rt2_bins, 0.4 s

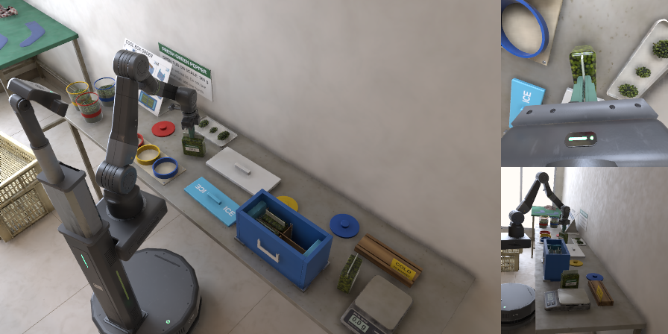R 530 -44 928, 0 0 -100, 98 22 0, 3. Base. Camera -731 -976 2261, 63 31 -71, 44 -90 0

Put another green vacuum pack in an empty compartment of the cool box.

0 127 128 191 128 128 128 255 128 128 128
